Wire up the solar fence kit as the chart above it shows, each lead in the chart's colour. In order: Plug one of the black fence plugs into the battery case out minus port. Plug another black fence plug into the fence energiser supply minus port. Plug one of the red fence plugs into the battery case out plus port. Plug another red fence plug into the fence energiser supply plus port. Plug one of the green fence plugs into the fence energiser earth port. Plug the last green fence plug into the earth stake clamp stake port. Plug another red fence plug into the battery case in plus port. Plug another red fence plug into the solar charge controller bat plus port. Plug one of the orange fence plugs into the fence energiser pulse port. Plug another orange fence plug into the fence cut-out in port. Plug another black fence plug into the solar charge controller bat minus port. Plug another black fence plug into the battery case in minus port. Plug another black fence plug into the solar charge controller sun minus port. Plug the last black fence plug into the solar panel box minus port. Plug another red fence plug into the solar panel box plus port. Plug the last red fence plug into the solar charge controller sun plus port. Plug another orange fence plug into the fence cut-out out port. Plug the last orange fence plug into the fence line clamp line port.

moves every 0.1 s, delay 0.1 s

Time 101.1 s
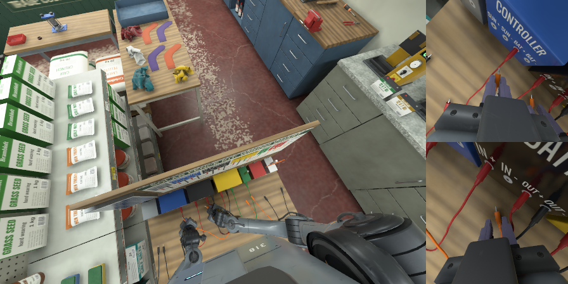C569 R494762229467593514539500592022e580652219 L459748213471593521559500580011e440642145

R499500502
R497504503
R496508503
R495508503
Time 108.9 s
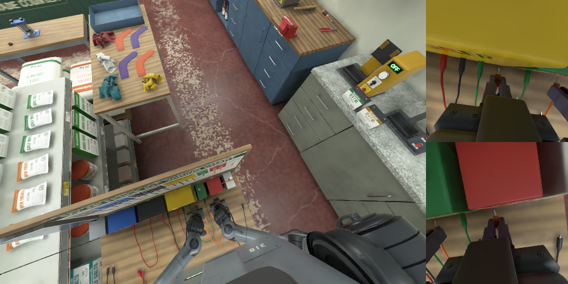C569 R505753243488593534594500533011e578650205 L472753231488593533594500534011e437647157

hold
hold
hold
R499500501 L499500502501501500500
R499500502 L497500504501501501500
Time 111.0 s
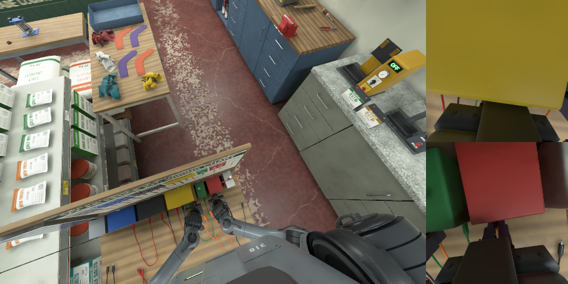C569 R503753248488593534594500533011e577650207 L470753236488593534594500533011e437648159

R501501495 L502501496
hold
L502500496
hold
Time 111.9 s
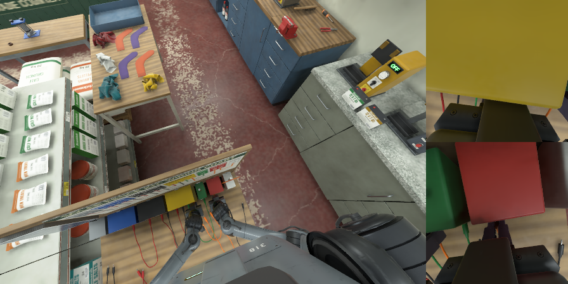C569 R503753248488593534594500533013e577650207 L470753236488593535594500533013e437648159

hold
R500499499 L501499499
R501492497 L502492496
R505485493 L505485492e493496493
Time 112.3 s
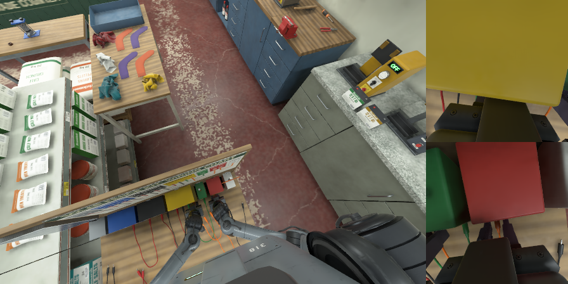C569 R503751247488593534594500533026e578650206 L470751236488593535594500533026e437647158

R517483485500503500500 L515483482500496500500e501496490
R530486480500506500500 L526486474500492500500
R542494476500508500500 L537494468500490500500
R546501477500509500500e530487485 L540502469500489500500
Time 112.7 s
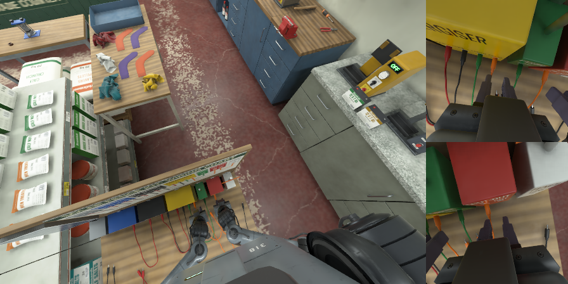C569 R515746239491593534597500526026e589646200 L481746225485593533591500542026e442646153

R545505478500509500500e527487488 L539505470500488500500
R540505481501508500500 L536504472500489500500
R530503485501506500500 L526503479500492500500
R518502490500504500500 L516502487500495500500
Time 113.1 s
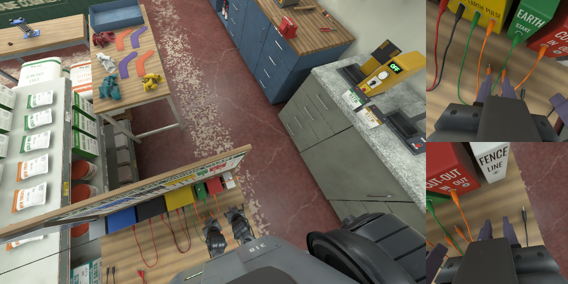C569 R533748230495593536599500514026e599640195 L496748213480593531583499556026e458646151

R507501496 L507501495
R502500499 L502500499
hold
hold
hold
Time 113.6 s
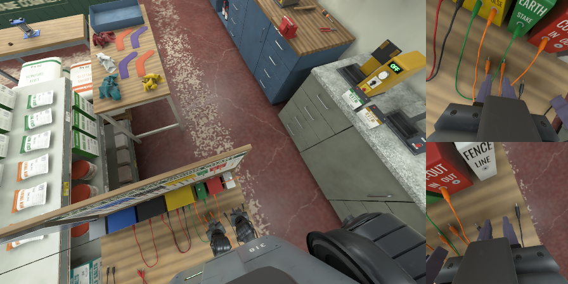C569 R535748229496593536599500512026e600640194 L498748212479593530582500557026e460646151

hold
hold
R499500500
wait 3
B500496500
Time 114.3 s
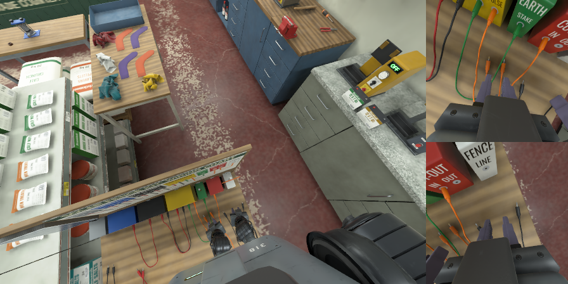C569 R535748229496593536599500512026e600640194 L498748212479593530582500557026e460646151

B500484500
B500468500
B500456500
B500454499
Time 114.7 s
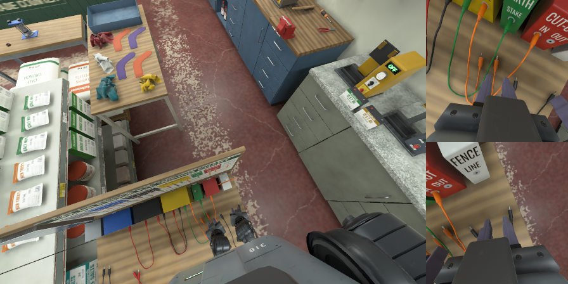C569 R535748229496593536599500512026e600640194 L498748212480593530582499557026e460646151

B500461499
B500476500
hold
hold
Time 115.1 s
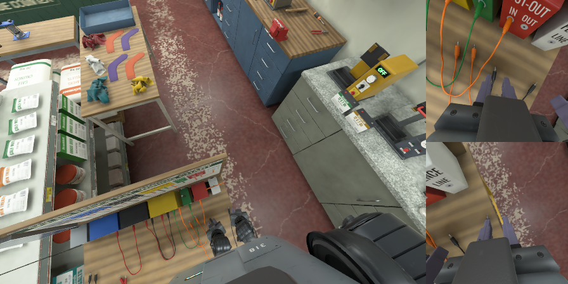C569 R535748229496593536599500513026e600640194 L499748212480593530582499558026e460646151

hold
hold
hold
hold
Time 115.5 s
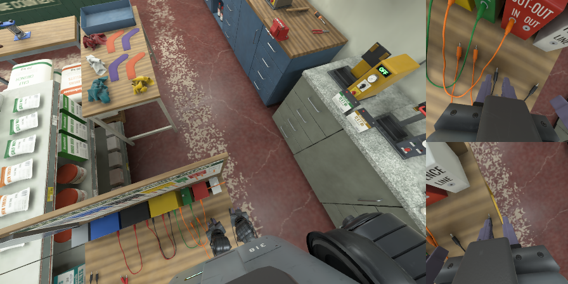C569 R535748229496593536599500512026e600640194 L498748212479593530582500557026e460646151

L501513500
L502527500
L502533501
L501532500499501500500
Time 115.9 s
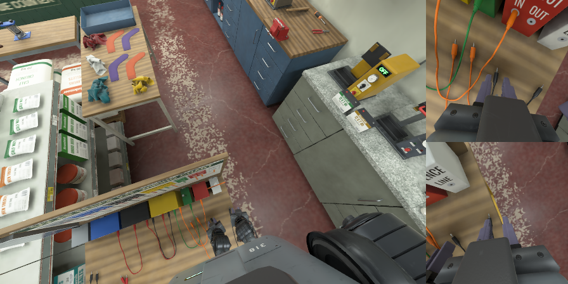C569 R535748229496593536599500512026e600640194 L499758212479593530582500558026e465647156

L500524500
L500515500
L500508499
hold
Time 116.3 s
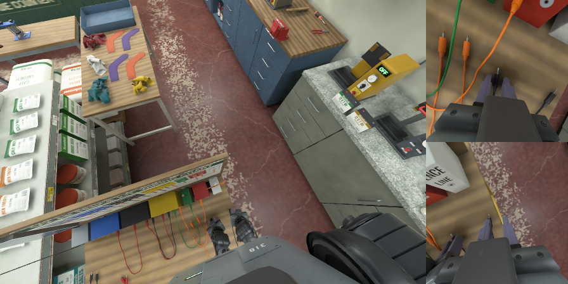C569 R535748229496593536599500512026e600640194 L499765212479593530582500557026e468648161

hold
L500501500500500500474
hold
hold
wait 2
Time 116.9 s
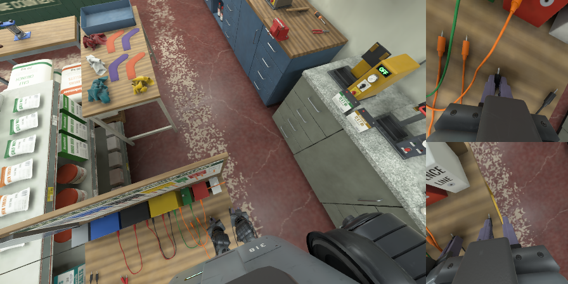C569 R535748229496593536599500512026e600640194 L499765212480593530582500557011e468648161

hold
L500499499
L502489496
L505476492
L506465489e487494477
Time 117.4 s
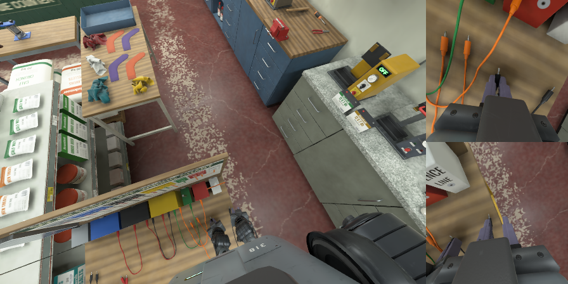C569 R535748229496593536599500512026e600640194 L500760210480593530582500557011e466647156

R499500499 L503461489e485494478
R491500497 L489473495
R485500494 L476488503
R484500495 L476496505
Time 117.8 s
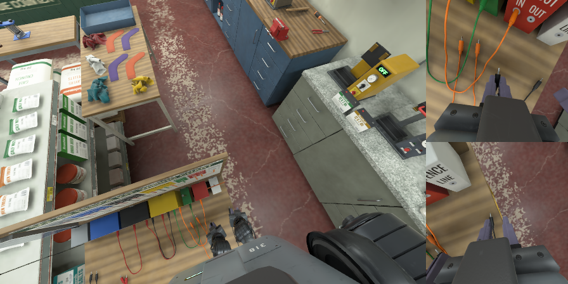C569 R531748228495593535599500512026e597641193 L496748208480593530582500557011e458645149

R490500496 L486499504
R496500497 L494500502
R497500498 L496500501
hold
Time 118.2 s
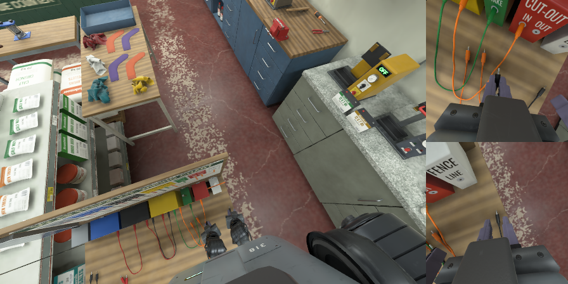C569 R528748226496593536599500512026e594641192 L491748209479593530582500557011e455645148

L499500500
hold
hold
hold
R500514500
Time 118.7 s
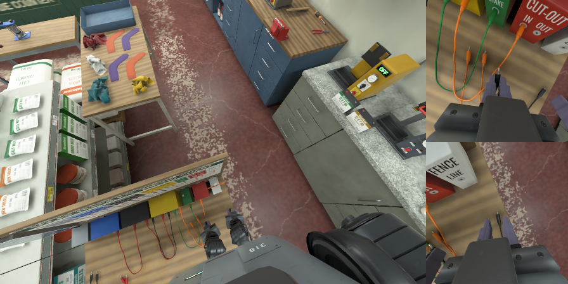C569 R528748226496593536599500512026e594641192 L491748209480593530582500557011e454645148

R500528500
R499532500
R499531500
R500524500
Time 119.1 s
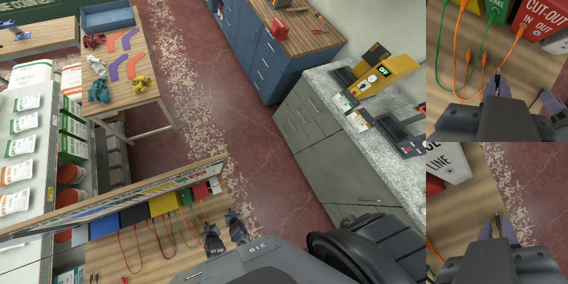C569 R528761226496593536599500512026e586645195 L491748209479593530582500557011e454645148

R501515500
R500507499
R500502499
hold
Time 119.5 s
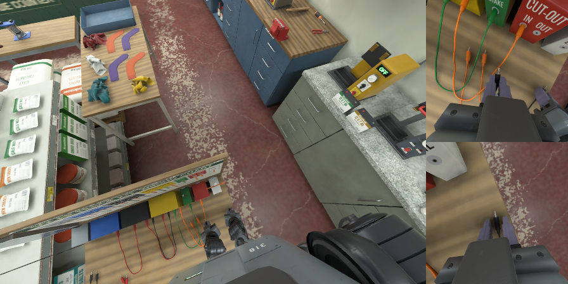C569 R528765226496593536599500512026e583646196 L491748209480593530582500557011e454645148

R500501500500500500474
hold
hold
hold
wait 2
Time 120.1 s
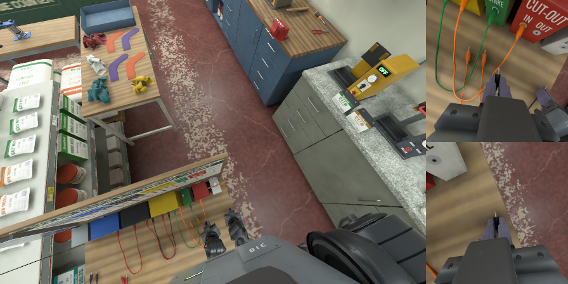C569 R528765226496593536599500512011e584646196 L491748209480593530582500557011e454645148

R499498500 L500498500
R499488500 L501491500498502499500
R501476499499500499500e518494497 L502483498497504498500
R503466498498498499500 L503478497496505497500
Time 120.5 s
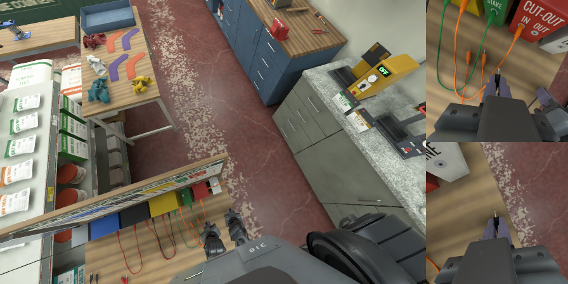C569 R528760226496594535599500512011e588644195 L492744209482594528584500554011e452644146

R504460498497496500500 L505475497496506497500
R506457495496495500500 L505472497495507497500e486497495
R507456494494494499500 L505470497495508497500
R508456493493493498500 L504470498495508498500
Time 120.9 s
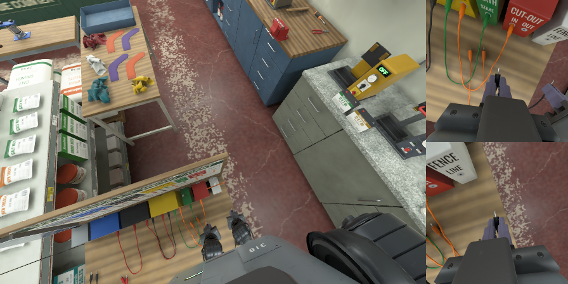C569 R530741224494596528598500520011e602638193 L494731208490597523589499545011e446642143

R509456493493493498500 L504472497495507498500
R509458493494493498500e522489504 L504476497495506498500
R507461494494493498500 L503481497496505499500
R506471496495495498500 L502485498497504499500
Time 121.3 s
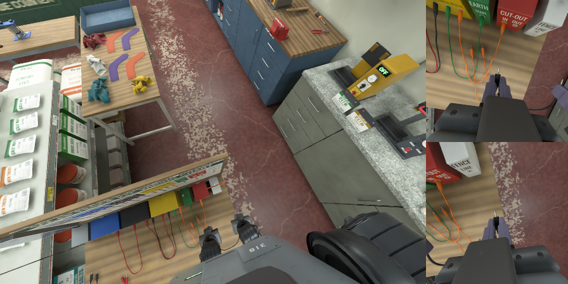C569 R534721221494599516595500531011e611633194 L495720206495599516594499535011e445642143

R504483497497497499500 L502489498498503499500e506499498
R501493498 L500495500499501500500
R501498500 L501499500
hold
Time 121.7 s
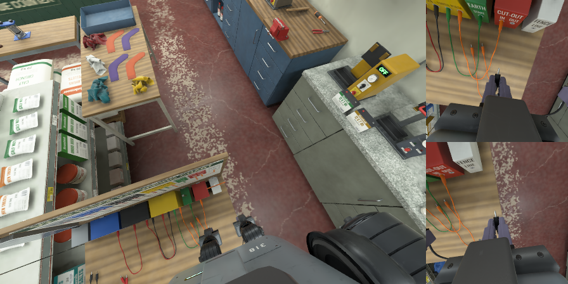C569 R535717220495599515594500533011e613633194 L496717206495599515594499534011e446641142

hold
hold
B500503500
B500510500
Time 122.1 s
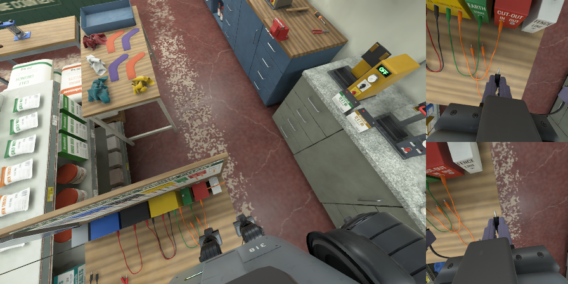C569 R536718221495599515594500533011e613633194 L496718206495599515594499534011e447642143

B500519500
B500529500
B500538500
R498500499 B500545500
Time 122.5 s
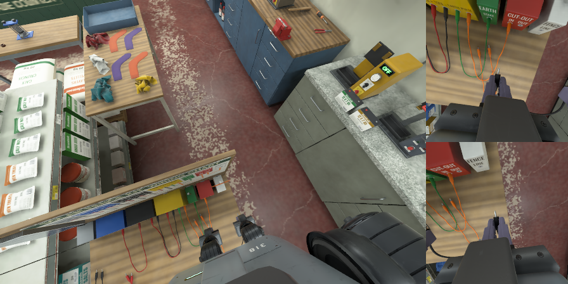C569 R535717220495599515594500533011e615633195 L496718206495599515594499534011e449642143

B500551500
B500557500
B500562500
B500565500
